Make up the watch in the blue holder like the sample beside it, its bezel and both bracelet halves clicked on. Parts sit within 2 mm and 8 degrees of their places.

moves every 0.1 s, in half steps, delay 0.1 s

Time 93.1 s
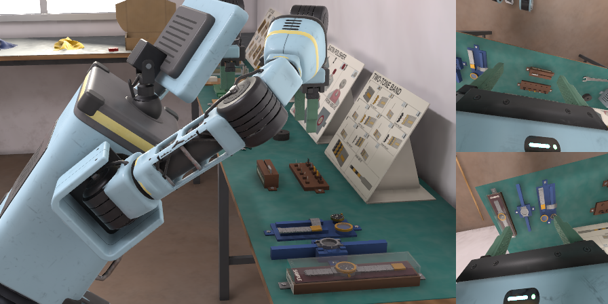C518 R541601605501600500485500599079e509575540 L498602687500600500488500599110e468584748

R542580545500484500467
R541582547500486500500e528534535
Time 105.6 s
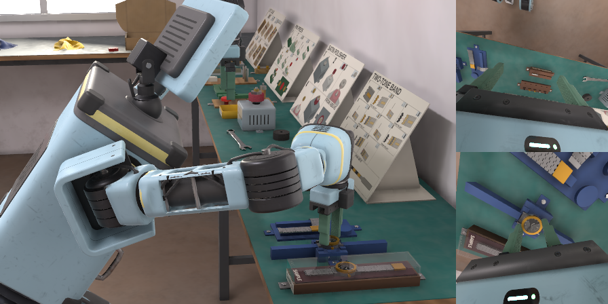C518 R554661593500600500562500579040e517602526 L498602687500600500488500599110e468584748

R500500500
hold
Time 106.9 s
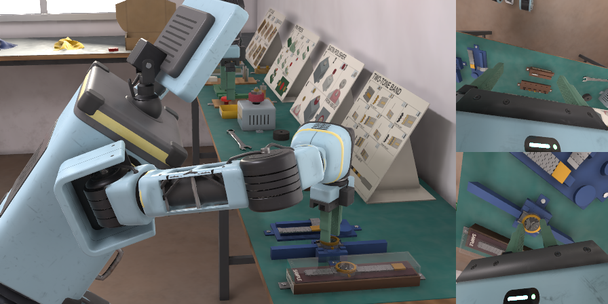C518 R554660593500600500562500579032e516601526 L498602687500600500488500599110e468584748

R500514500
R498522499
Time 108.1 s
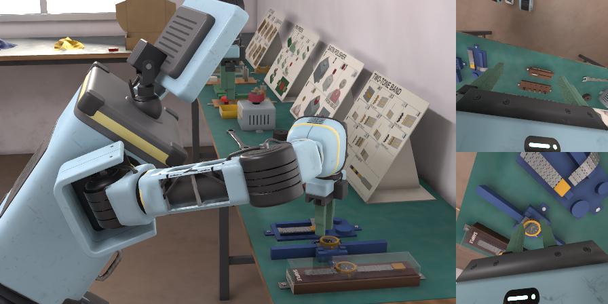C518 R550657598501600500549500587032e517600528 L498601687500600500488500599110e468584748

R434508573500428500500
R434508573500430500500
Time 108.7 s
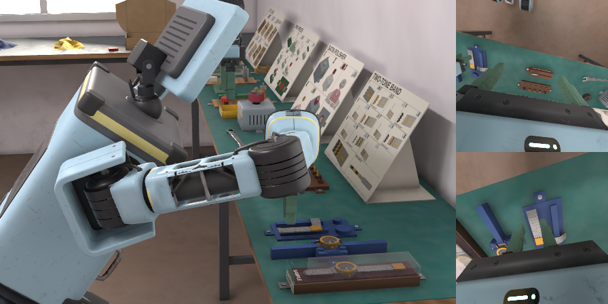C518 R533659616501600500489500599032e521600539 L498602687500600500488500599110e468584748

R500500500500500500500
hold
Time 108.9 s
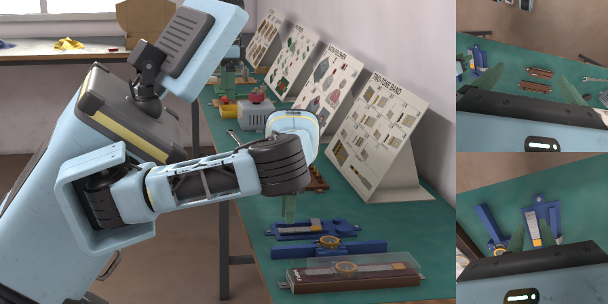C518 R533659616500600500487500599032e521599540 L498602687500600500488500599110e468584747

hold
R500518500
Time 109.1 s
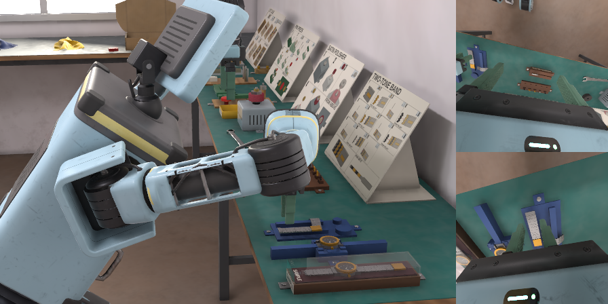C518 R533659616500600500488500599032e521599540 L498602687500600500488500599110e468584748

R498534499
R498536499
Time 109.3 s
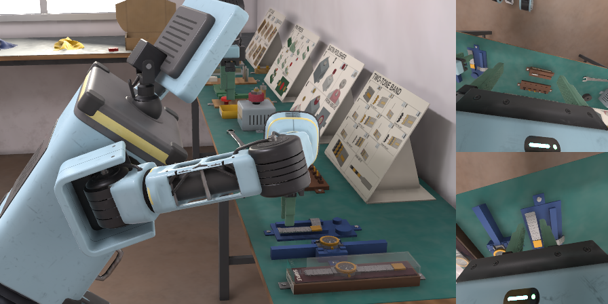C518 R533662616500600500488500599032e521600540 L498602687500600500488500599110e468584748

R500526500
R500514500
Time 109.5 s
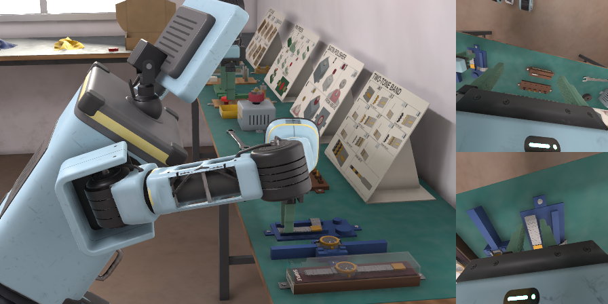C518 R533665616500600500488500599032e522602540 L498602687500600500488500599110e468584748

hold
hold
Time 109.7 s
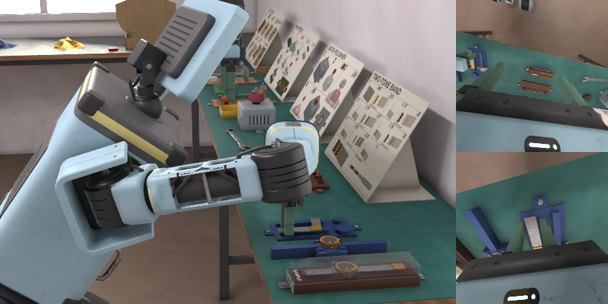C518 R533666616500600500488500599032e522603540 L498602687500600500488500599110e468584748

R500500500500500500468
hold
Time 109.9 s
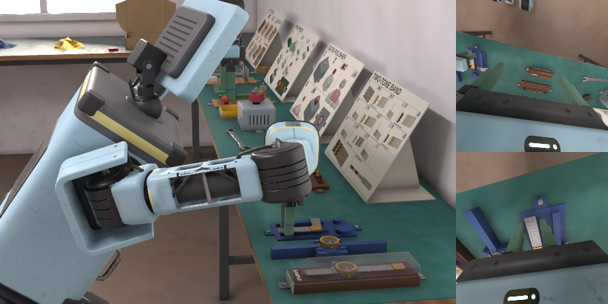C518 R533666616500600500488500599032e522603540 L498602687500600500488500599110e468584748

hold
hold
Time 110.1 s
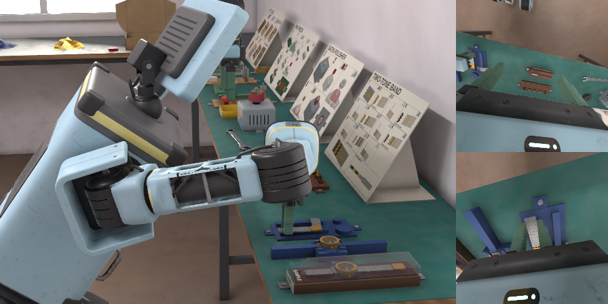C518 R533666616500600500488500599022e522603540 L498602687500600500488500599110e468584748

R500498500
R504478501
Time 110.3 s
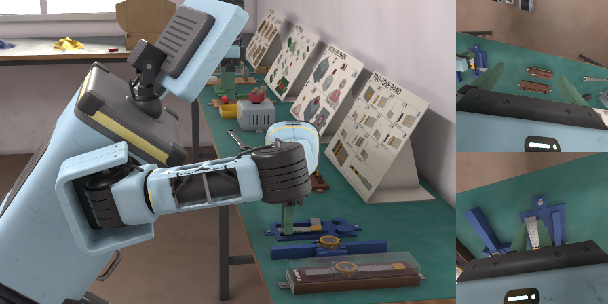C518 R533666616500600500488500599022e522603540 L498602687500600500488500599110e468584748

R510456503
R514434502
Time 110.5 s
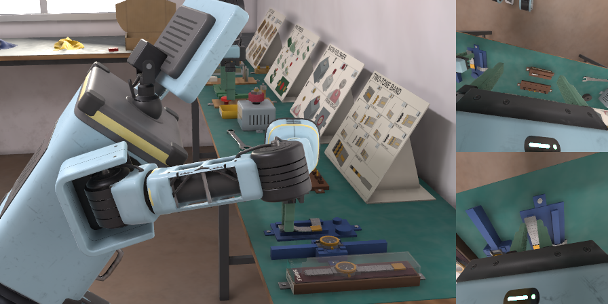C518 R534663616500600500488500599022e522602540 L498602687500600500488500599110e468584748

R521424500e489464501
R534434491e490472497
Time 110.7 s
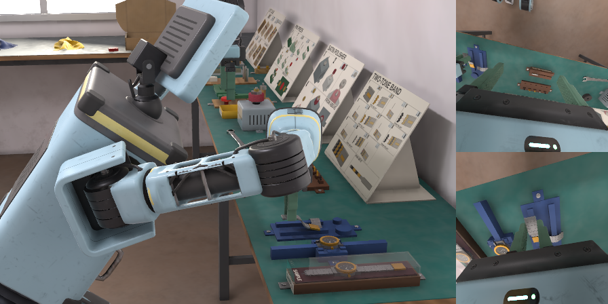C518 R535656616500600500488500599022e521600540 L498602687500600500488500599110e468584748

R545458479e494488492
R566478464e497500489
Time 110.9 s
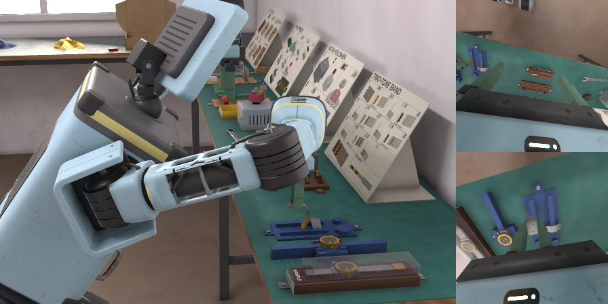C518 R539649615500600500488500599022e520596540 L498602687500600500488500599110e468584748

R581490454e497504487
R589496450
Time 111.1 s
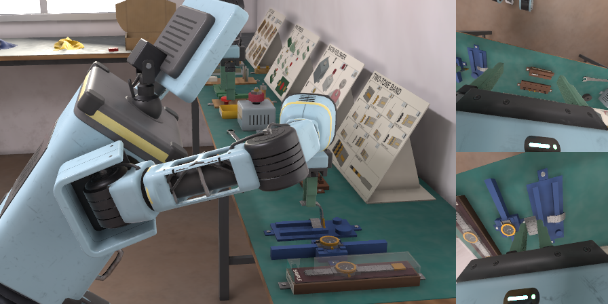C518 R547647611500600500488500599022e520596539 L498602687500600500488500599110e468584748

R591494449
R587494449
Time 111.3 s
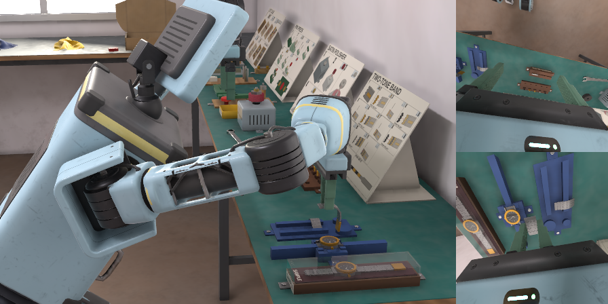C518 R557647605500600500488500599022e520597538 L498602687500600500488500599110e468584748

R576498457
R555512466
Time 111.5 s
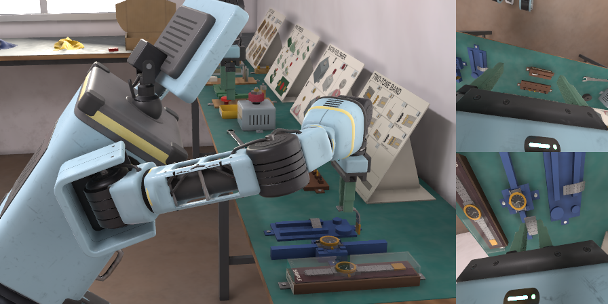C518 R566646600499600500488500599022e520599538 L498602687500600500488500599110e468584748

R529526477
R499548487501500498500
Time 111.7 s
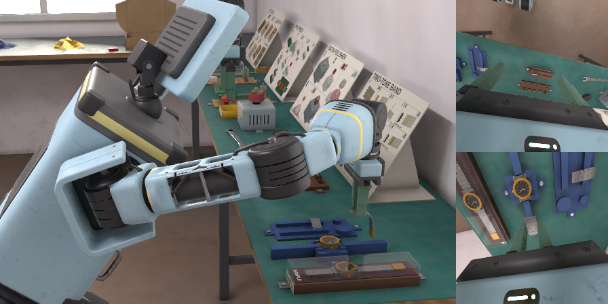C518 R571648596499600500488500599022e521600538 L498602687500600500488500599110e468584748

R479560492
R476554495
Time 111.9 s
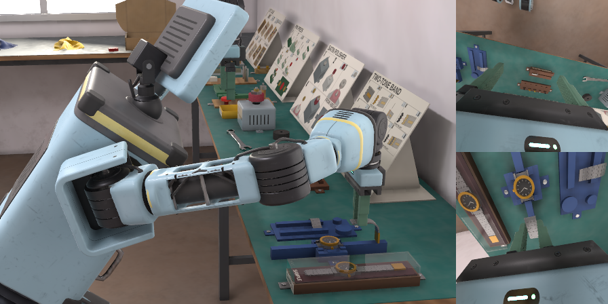C518 R570654595500600500488500599022e521602537 L498602687500600500488500599110e468584748

R484538498e497508487
R492522500
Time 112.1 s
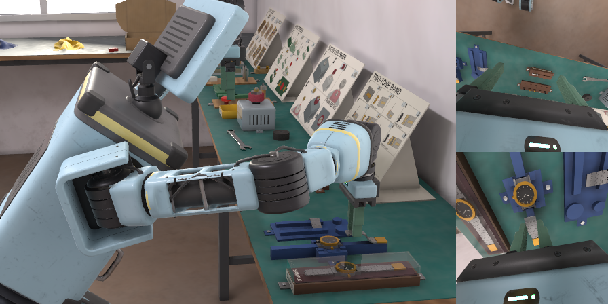C518 R568659595501600500488500599022e521605534 L498602686500600500488500599110e468584748

hold
hold
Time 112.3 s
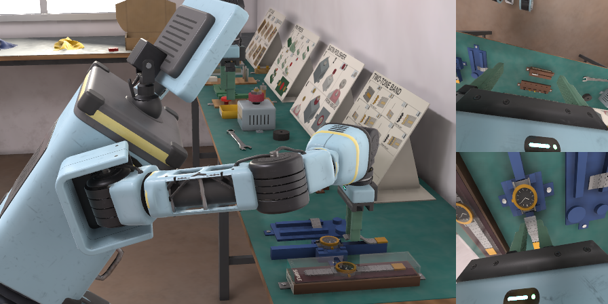C518 R567661595500600500488500599022e520605533 L498602687500600500488500599110e468584748

hold
hold
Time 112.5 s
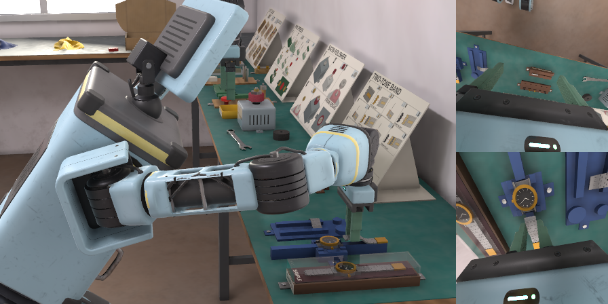C518 R567661595500600500488500599022e520605533 L498602687500600500488500599110e468584748

R498500499
R494502500
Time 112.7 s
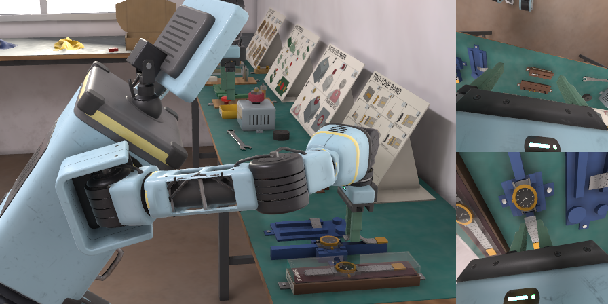C518 R567661595500600500488500599022e520605533 L498602687500600500488500599110e468584748

R492506500
R492510498
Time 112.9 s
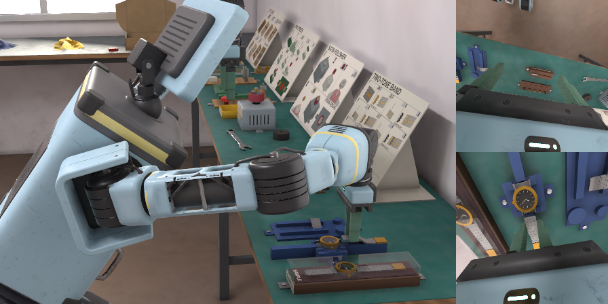C518 R566661595500600500488500599022e520605533 L498602687500600500488500599110e468584748

R494512498
R496510501
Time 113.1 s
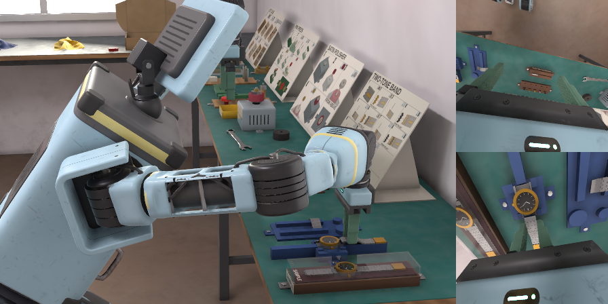C518 R566662594500600500488500599022e520606532 L498602687500600500488500599110e468584748

R498506501
R496502499
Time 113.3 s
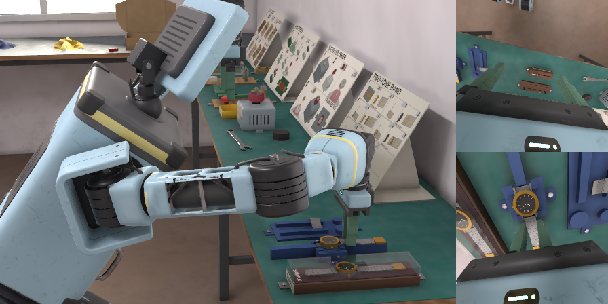C518 R565663595500600500488500599022e520606532 L498602687500600500488500599110e468584748

R494502498
hold
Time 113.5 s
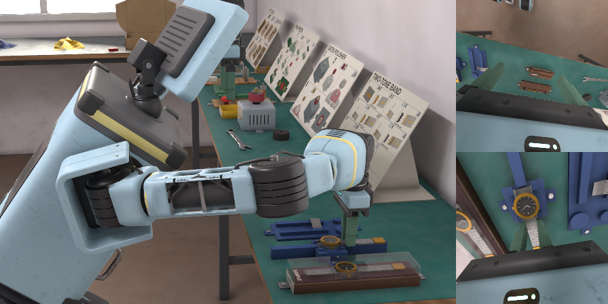C518 R565664594500600500488500599022e520606531 L498602687500600500488500599110e468584748

hold
hold
